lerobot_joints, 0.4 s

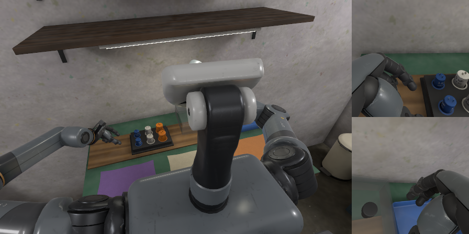R joints 63 48 -47 95 40 -104 85, 672 -214 206, 0 1 -100, 76 -65 0, 74, tips 17 1 124, 28 91 125, 6 92 124, -16 90 121. L joints 45 93 -57 108 -85 27 -127, 566 221 126, 9 -60 -79, -97 -24 7, 24, tips 16 -19 123, 26 -74 125, 6 -44 75, -13 -40 67. Torso joints 587. Base. Camera -110 88 715, 78 -18 -61, -25 -97 -4
{"right_j1.pos": 62.8, "right_j2.pos": 48.1, "right_j3.pos": -46.8, "right_j4.pos": 95.3, "right_j5.pos": 40.0, "right_j6.pos": -103.9, "right_j7.pos": 84.6, "right_grip.pos": 77, "right_thumb_x.pos": 16.9, "right_thumb_y.pos": 0.8, "right_thumb_z.pos": 123.5, "right_index_x.pos": 27.6, "right_index_y.pos": 91.0, "right_index_z.pos": 124.9, "right_middle_x.pos": 5.6, "right_middle_y.pos": 91.5, "right_middle_z.pos": 124.5, "right_ring_x.pos": -16.4, "right_ring_y.pos": 89.6, "right_ring_z.pos": 121.0, "left_j1.pos": 45.4, "left_j2.pos": 93.4, "left_j3.pos": -57.3, "left_j4.pos": 107.8, "left_j5.pos": -85.3, "left_j6.pos": 26.9, "left_j7.pos": -127.1, "left_grip.pos": 25, "left_thumb_x.pos": 16.4, "left_thumb_y.pos": -18.6, "left_thumb_z.pos": 123.4, "left_index_x.pos": 26.0, "left_index_y.pos": -73.6, "left_index_z.pos": 125.1, "left_middle_x.pos": 5.6, "left_middle_y.pos": -43.7, "left_middle_z.pos": 74.8, "left_ring_x.pos": -13.1, "left_ring_y.pos": -40.1, "left_ring_z.pos": 66.5, "t1.pos": 587.4, "forward.pos": 0.0, "left.pos": 0.0, "turn_left.pos": 0.0}

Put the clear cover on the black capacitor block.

{"right_j1.pos": 67.7, "right_j2.pos": 37.0, "right_j3.pos": -52.3, "right_j4.pos": 78.8, "right_j5.pos": 35.7, "right_j6.pos": -102.8, "right_j7.pos": 91.8, "right_grip.pos": 63, "right_thumb_x.pos": 17.0, "right_thumb_y.pos": 9.1, "right_thumb_z.pos": 123.6, "right_index_x.pos": 27.5, "right_index_y.pos": 84.6, "right_index_z.pos": 124.8, "right_middle_x.pos": 5.6, "right_middle_y.pos": 85.0, "right_middle_z.pos": 124.6, "right_ring_x.pos": -16.3, "right_ring_y.pos": 84.2, "right_ring_z.pos": 121.0, "left_j1.pos": 42.8, "left_j2.pos": 96.2, "left_j3.pos": -54.8, "left_j4.pos": 106.5, "left_j5.pos": -73.7, "left_j6.pos": 29.9, "left_j7.pos": -146.8, "left_grip.pos": 24, "left_thumb_x.pos": 16.5, "left_thumb_y.pos": -18.9, "left_thumb_z.pos": 124.1, "left_index_x.pos": 25.9, "left_index_y.pos": -73.7, "left_index_z.pos": 125.1, "left_middle_x.pos": 5.6, "left_middle_y.pos": -43.6, "left_middle_z.pos": 74.9, "left_ring_x.pos": -13.3, "left_ring_y.pos": -40.3, "left_ring_z.pos": 65.8, "t1.pos": 587.3, "forward.pos": 0.0, "left.pos": 0.0, "turn_left.pos": 0.0}
